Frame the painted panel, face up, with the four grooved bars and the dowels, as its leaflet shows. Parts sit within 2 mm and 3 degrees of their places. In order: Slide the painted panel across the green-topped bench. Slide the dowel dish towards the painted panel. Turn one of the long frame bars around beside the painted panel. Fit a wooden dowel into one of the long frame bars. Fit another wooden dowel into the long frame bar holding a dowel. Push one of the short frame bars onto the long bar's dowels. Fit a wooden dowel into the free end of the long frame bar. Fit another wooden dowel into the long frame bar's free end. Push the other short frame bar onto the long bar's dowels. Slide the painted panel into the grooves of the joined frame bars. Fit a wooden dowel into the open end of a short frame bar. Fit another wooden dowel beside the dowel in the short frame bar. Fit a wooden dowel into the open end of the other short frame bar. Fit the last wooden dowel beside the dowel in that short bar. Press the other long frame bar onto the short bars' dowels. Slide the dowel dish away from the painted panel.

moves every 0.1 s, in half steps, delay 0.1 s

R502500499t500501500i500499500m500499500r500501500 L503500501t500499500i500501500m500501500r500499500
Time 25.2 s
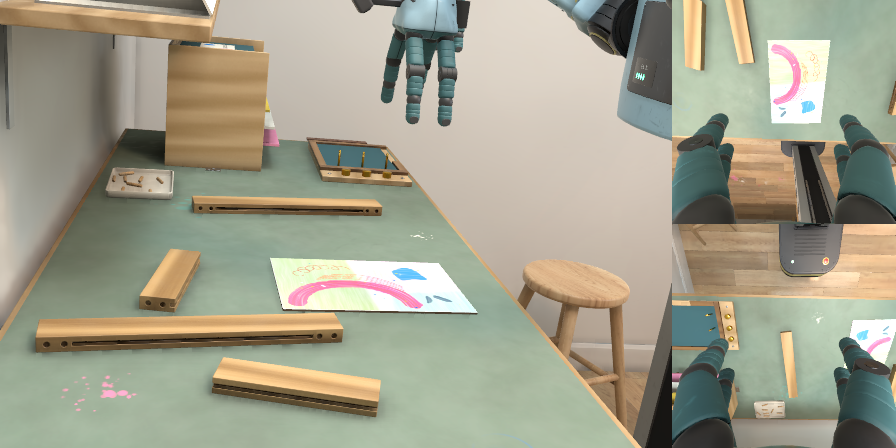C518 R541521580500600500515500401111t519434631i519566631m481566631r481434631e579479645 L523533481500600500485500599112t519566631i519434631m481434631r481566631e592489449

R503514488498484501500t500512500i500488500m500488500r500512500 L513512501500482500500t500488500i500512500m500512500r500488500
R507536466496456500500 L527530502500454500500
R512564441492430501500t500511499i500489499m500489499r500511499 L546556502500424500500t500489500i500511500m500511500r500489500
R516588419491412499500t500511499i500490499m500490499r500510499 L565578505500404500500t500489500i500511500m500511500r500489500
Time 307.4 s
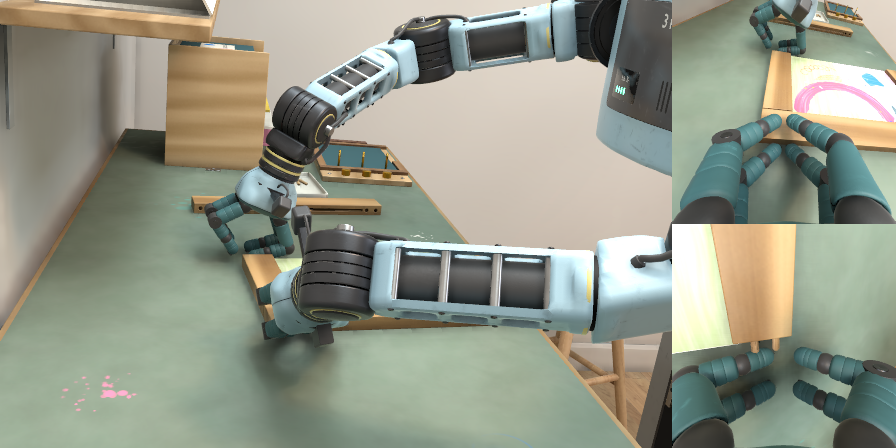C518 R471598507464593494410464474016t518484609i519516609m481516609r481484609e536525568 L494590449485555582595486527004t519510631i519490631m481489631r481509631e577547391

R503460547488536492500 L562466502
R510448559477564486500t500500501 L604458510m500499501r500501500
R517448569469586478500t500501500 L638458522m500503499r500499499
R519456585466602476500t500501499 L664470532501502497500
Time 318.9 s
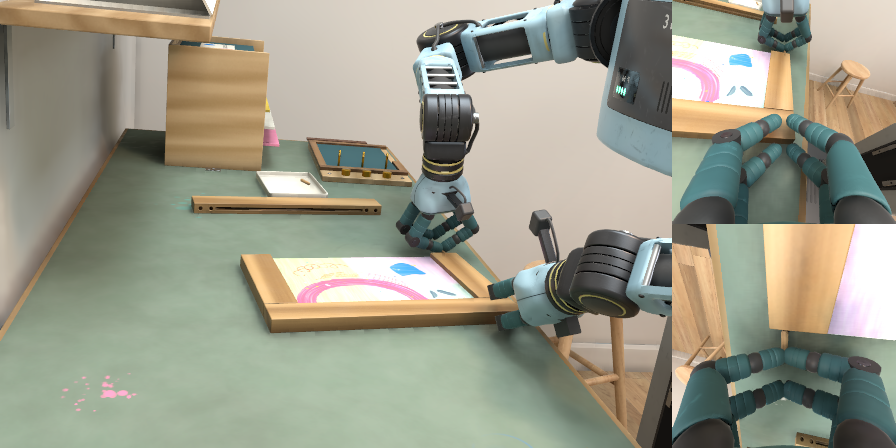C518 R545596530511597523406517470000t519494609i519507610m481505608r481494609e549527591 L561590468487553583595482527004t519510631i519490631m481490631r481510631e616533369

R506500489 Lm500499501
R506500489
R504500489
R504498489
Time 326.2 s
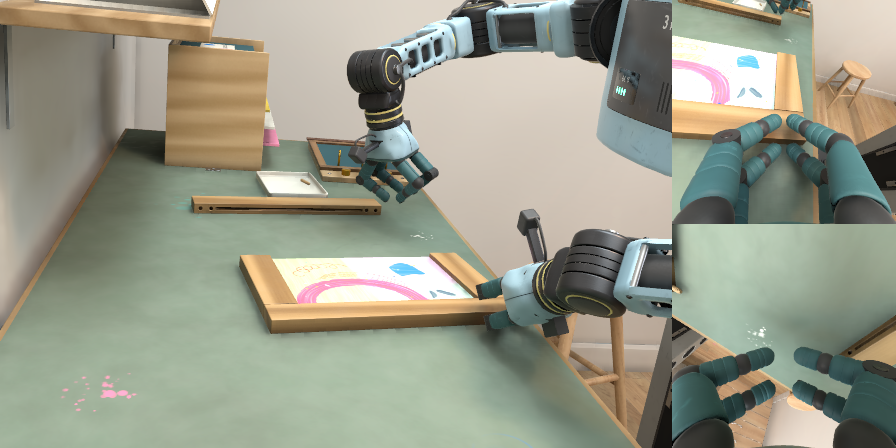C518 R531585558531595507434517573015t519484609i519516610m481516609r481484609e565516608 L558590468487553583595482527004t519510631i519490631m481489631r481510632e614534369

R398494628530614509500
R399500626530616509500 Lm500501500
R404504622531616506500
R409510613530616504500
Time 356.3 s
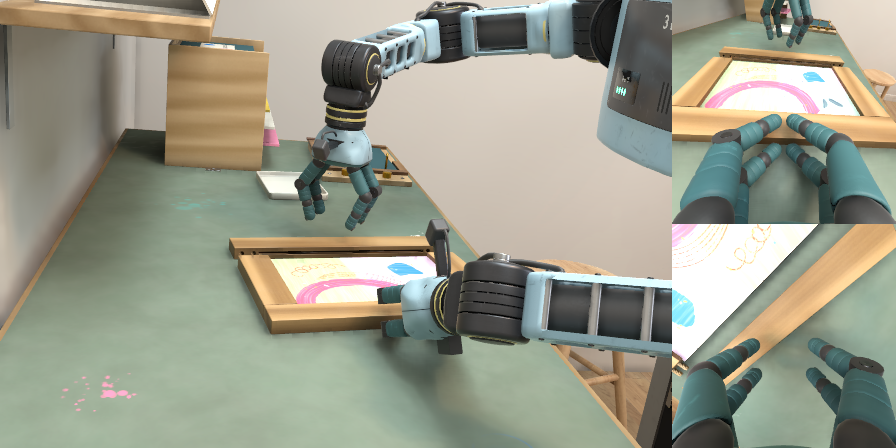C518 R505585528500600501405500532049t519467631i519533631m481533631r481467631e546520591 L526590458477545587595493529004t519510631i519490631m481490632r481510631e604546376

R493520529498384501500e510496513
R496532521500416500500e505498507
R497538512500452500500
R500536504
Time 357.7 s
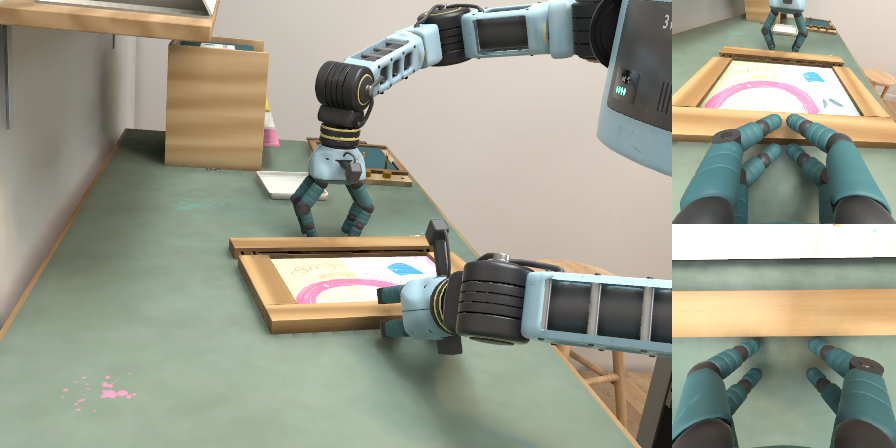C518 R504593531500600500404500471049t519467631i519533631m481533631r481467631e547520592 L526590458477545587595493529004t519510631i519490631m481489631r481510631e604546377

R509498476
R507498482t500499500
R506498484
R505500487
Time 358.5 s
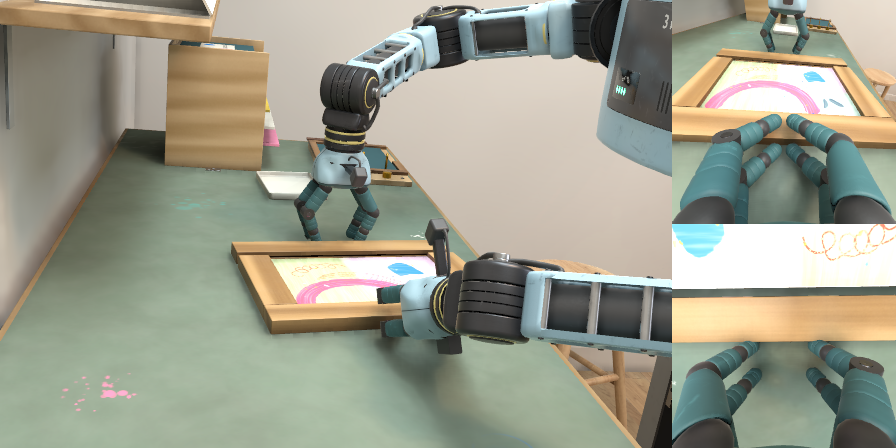C518 R505593526500600500404500471049t518467631i519533631m481533631r481467631e545521589 L526590458477545586595493529004t519510631i519490631m481490631r481510631e604546376

R509498475 L496504517500500500500
R511500474t501500500 L497504519
R509500475 Lm500495503
Rt502500500 L497504519
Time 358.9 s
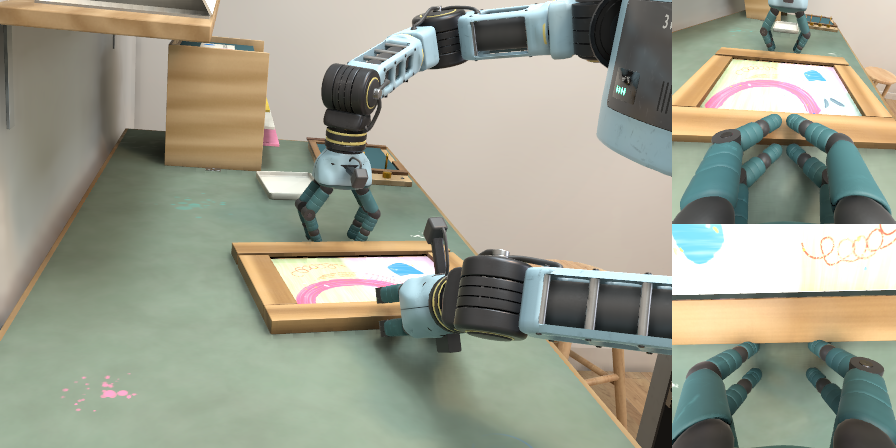C518 R506593525500600501404500472049t517467631i519533631m481533631r481467631e545521588 L526590458477546586595493529004t519510631i519490631m481490630r481511631e604545376

Ri500501500
Ri500501501
Rt503500500 Lr500499501
hold
Lm500494503
Rt503500500 Lr500498501
Lm500494504
Rt503500500
R508500479t502506500i500494500m500494500r500505500 L499504518m500494504r500498502
R505500487t501512500i500488500m500488501r500512501 L500504511
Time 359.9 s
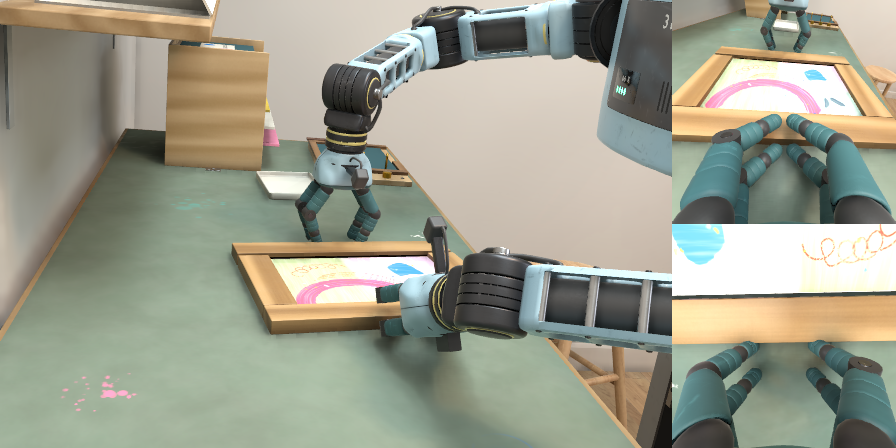C518 R506593525500600501404500472049t518467631i519533631m481533631r481467631e545521588 L526590458477547585595493529004t519510631i519490631m481491631r481511631e604545376

R503500497i500487500 L503504503m500493503r500498501
R500500504t501513499m500488500r500512500 L503504501
R504500514t501513500i500485499m500494500r500511500 L505500502
R529498531t500506500i500490499m500494500r500506500 L523482499501500497500
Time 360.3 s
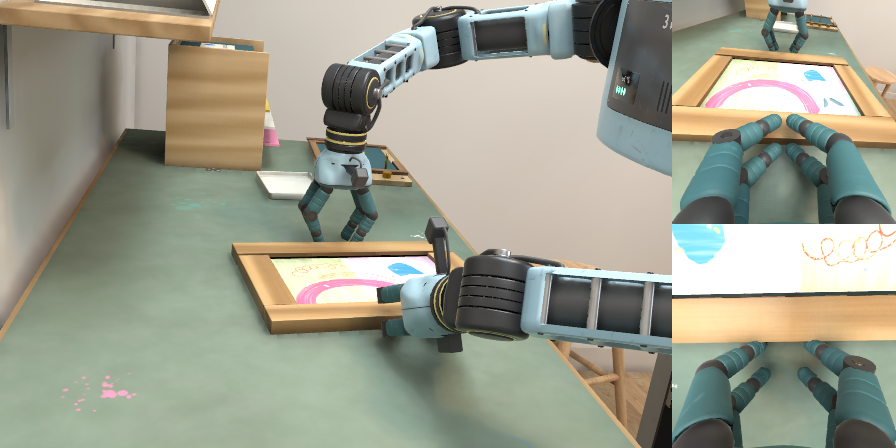C518 R506593525500600500404500471035t518476632i519527632m481521632r481478631e545521589 L526590458477546586595493529004t519510631i519490631m481490632r481509632e604545376

R561498550t500506500i500492499m500495500r500505500 L549462498498500494500
R601500563t500507498i500490497m500490497r500509497 L587454506496502491500m500498500r500501499
R628500565t500518492i500474488m500475488r500525488 L619458519495502489500m500503498
R634500554t501500500i500499500m500500501r500499500 L633476530494502487500m500505498
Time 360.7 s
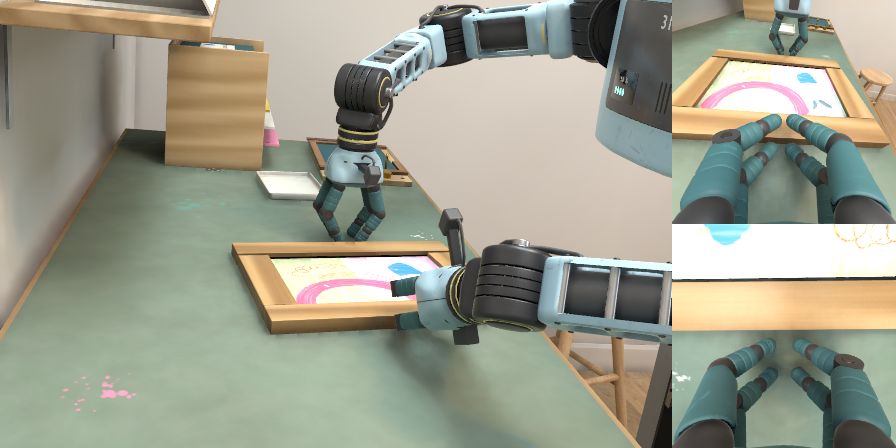C518 R512593531500600500404500471013t518486631i519515631m481514631r481487631e551520596 L532586457478547585595491529004t519510631i519490631m481485634r481509632e608540373

R624500541t500495502m500507503 L629492536494502487500m500504498
R602500526r500492503 L610508538495502489500
R579500512m500504501 L588518538495502489500
R552500504 L562526534
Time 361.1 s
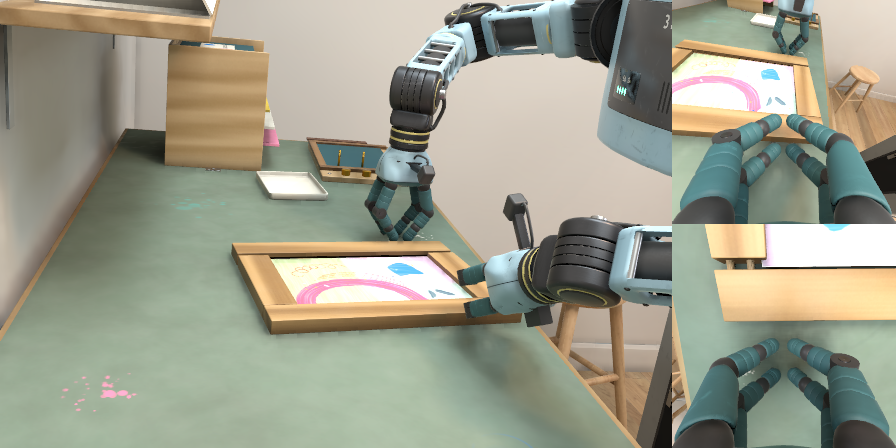C518 R532593539499600500404499471009t519487631i519512630m481513631r481488630e563519606 L551584462482551584595486529004t519510631i519490631m481489631r481510631e615530368

L539530531498502494500
L520526526
L509518520
R503500501 L501512513
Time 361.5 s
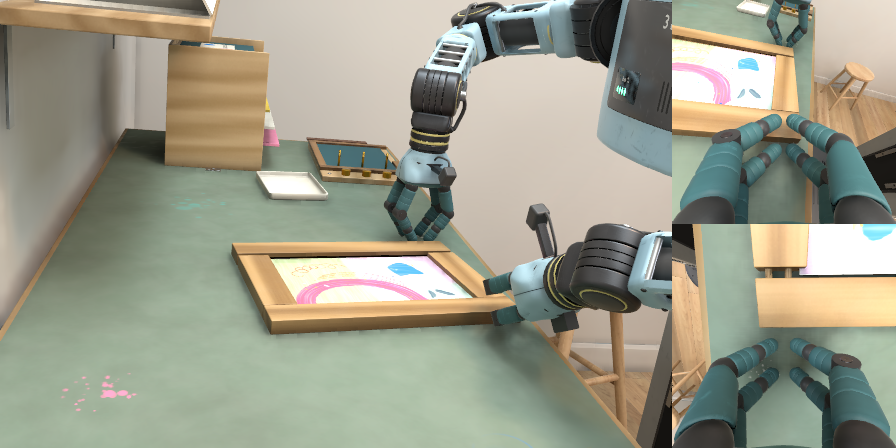C518 R538593539500600500404500471011t518486631i519514631m481514631r481486631e565518608 L559589467484553583594483529004t519510631i519490631m481490631r481510631e616532368

L501512506
hold
hold
hold
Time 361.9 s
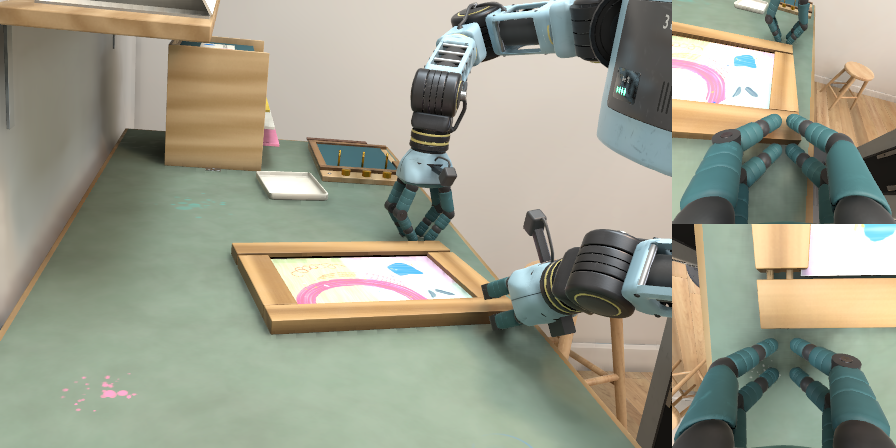C518 R538593539500600500404500471011t518486631i519514631m481514631r481486631e565518608 L559590469484553583594483529004t519510631i519490631m481491631r481510631e615534369

Lr500501500
Lm500499501
hold
hold
Lm500498501
hold
R501500502 Lr500500501
Lm500497502
hold
R503500501
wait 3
R502500495 Lm500496502
R503500488 Lr500501500
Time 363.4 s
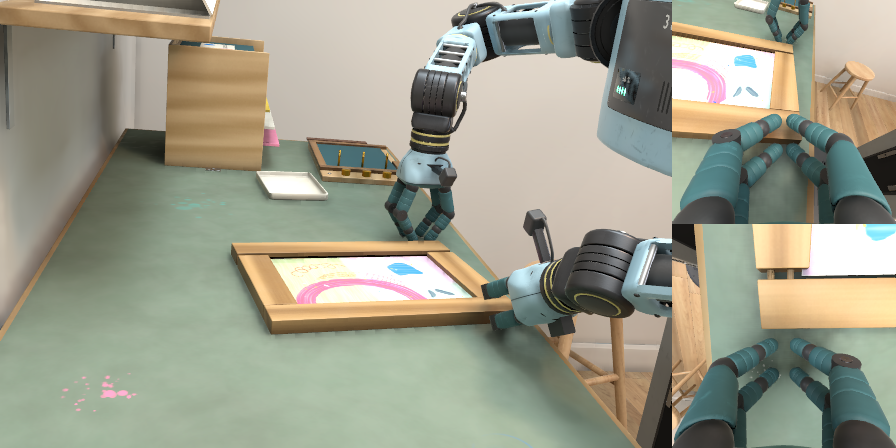C518 R538593539500600500404500471011t518486631i519514631m481514631r481486631e565518608 L559590469484553583594483529004t519510631i519490631m481491631r481510632e615534369

R506500482 L502504504
R505500481 L501504506r500500499
R506500482 L501504508m500495502
R506500482 L500504511
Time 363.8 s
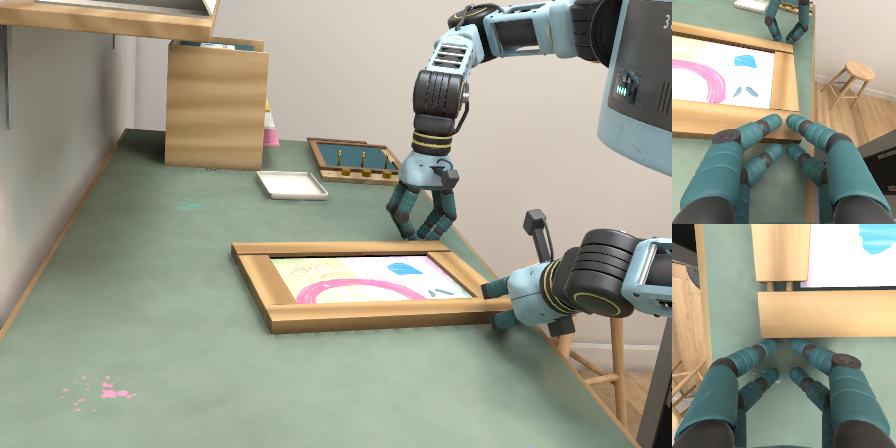C518 R539593537500600500404500471011t518486631i519514631m481514631r481486631e564519607 L559590469484553583594483529004t519510631i519490631m481491631r481510631e615534369

R506500484 L500504511
R509500481 L499504513
R509500476498498501500 L499504513502500499500m500494502
R511500474 L498504516r500499501
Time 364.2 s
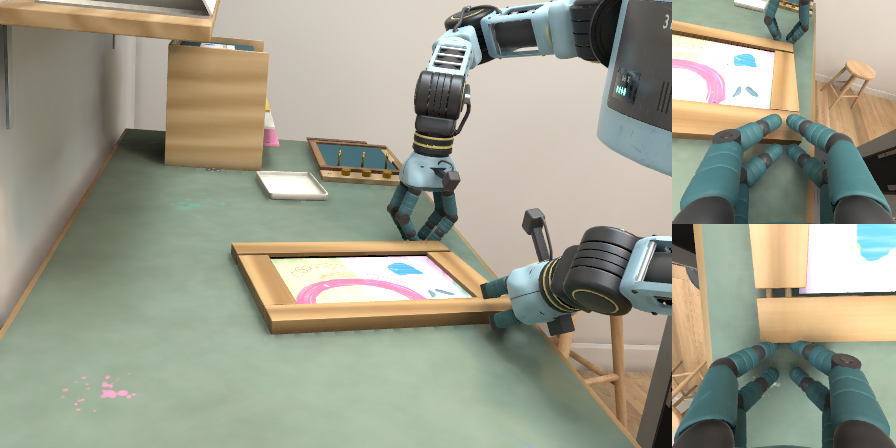C518 R539593536500600501404500471011t518486631i519514631m481514631r481486631e562520606 L559590469484554582594483529004t519510631i519490631m481491630r481510630e615534369

R511500474t502499500
Lm500494503
Lr500500502
Ri500501501 Lm500494504
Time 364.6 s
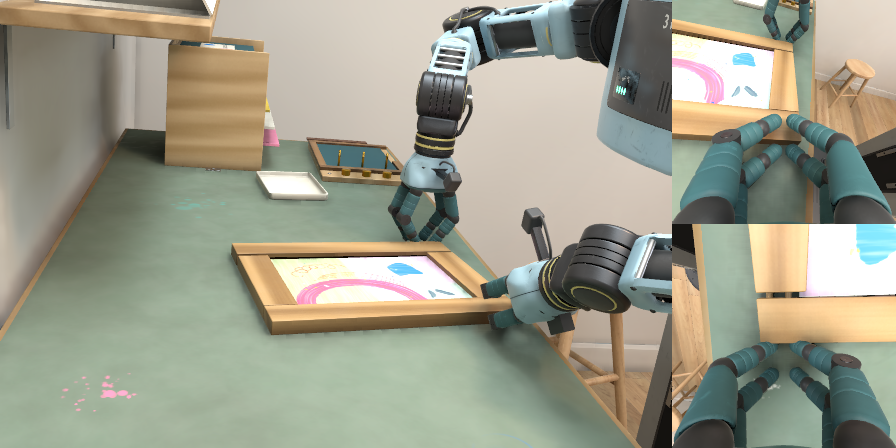C518 R539593535499600501404500472011t518486631i519513631m481514631r481486631e561520605 L559590469485555582594483529004t519510631i519490631m481490630r481509630e615534369

hold
Rt502500501 Lr500501502
hold
Rt503500501i500502501 Lr500501502
Lm500493504
hold
Rt503499500
R508500479 L497504519m500493504
R509500476 Lr500502502
Rt503499499
Ri500502500 Lm500492504
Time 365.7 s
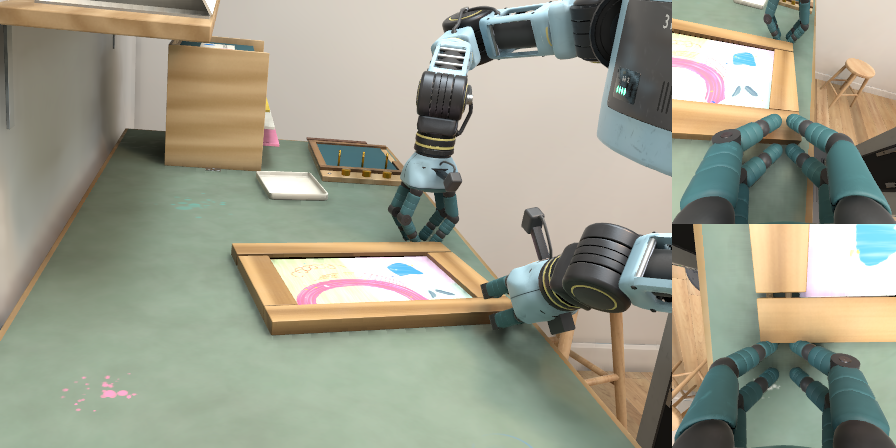C518 R539593535499600501404500471011t518486632i519513631m481514631r481486631e561520605 L559590469485556582594483529004t519510631i519490631m481491631r481510631e615534369

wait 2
Rt503500500i500503501
hold
L496504521m500491504
Ri500503501
Rt503500501 Lm500491505r500503502
hold
Ri500504501
Lm500490504
R509500481 L498504520
R506500489 L500504511m500489504
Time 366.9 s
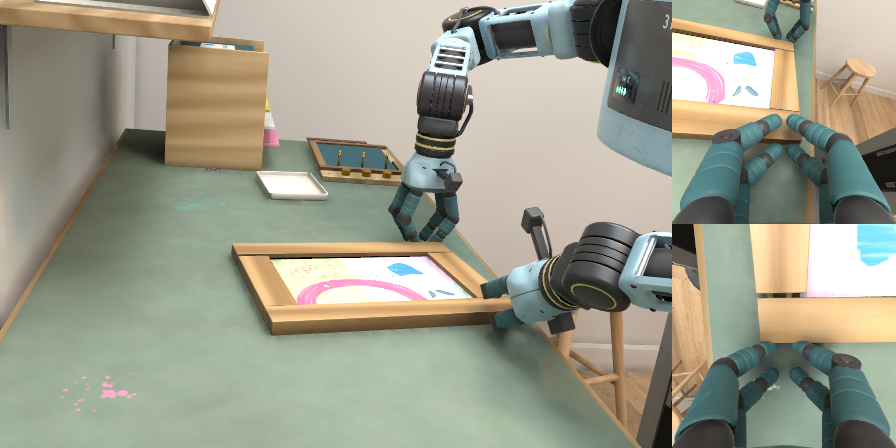C518 R539593534499600501404500471011t519486631i519514631m481514631r481486631e561520605 L559590468485556582594483529004t519510631i519490631m481491631r481510631e615534369

R502500499t503500500 L503504503
R500500504i500503501 L504504500
R493500509 L499502498m500489504
R466500508 L478486485m500489504
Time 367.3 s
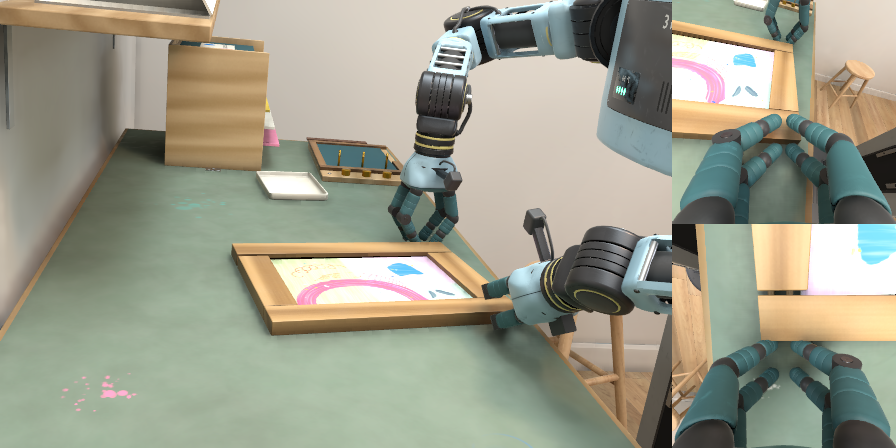C518 R539593535500600500405500470012t520486631i519515631m481514631r481486631e562520606 L559590468485554583594483529004t519510631i519490631m481490632r481510632e615533369

R432500503t501499499e475492482 L448470470
R392500492t499500499i500498500 L406462453501500502500r500501500
R363498480t498500500 L373462443m500503498r500499499
R346498470t498500500i500498499 L350472438499500503500m500508497e439534520
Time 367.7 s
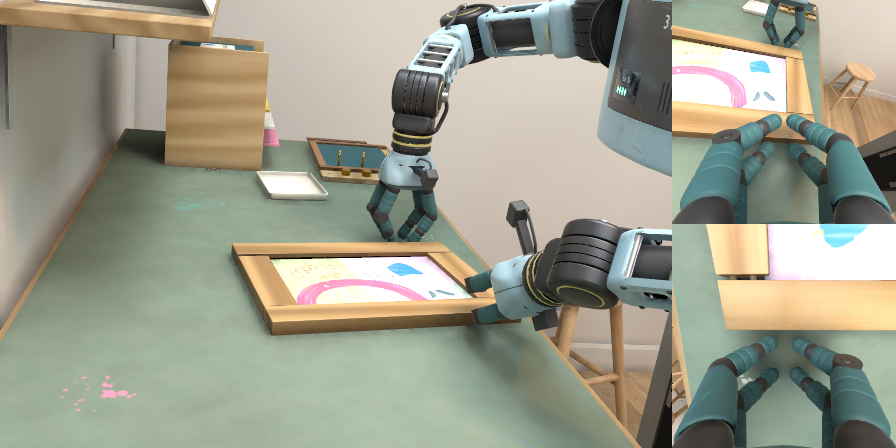C518 R528593535500600500405500470013t521486631i519516632m481514631r481486631e559519604 L551586464485554583594483529004t519510631i519490631m481481635r481512633e614533369

R338496463t498500500 L338480437m500508497r500498499
R336496457t499500500 L331488440499498503500m500505498r500499499
R337498454 L330494442
R345498453 L337502450500498504500
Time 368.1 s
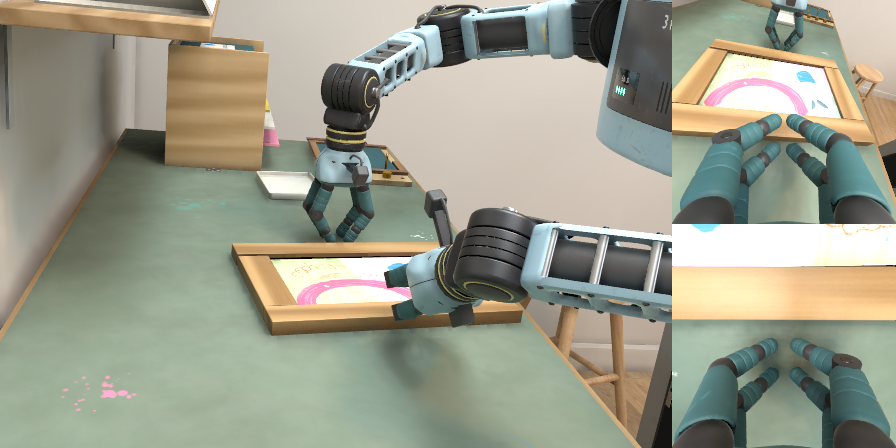C518 R503593530501600500405501470012t519486631i519514631m481514631r481486631e548521592 L525584454484554583595484528004t519510631i519490631m481489632r481510631e603539373

R357498457 L348508456
R379498461 L373516467
R400496464 L395520478497498503500
R423498468 L422526490
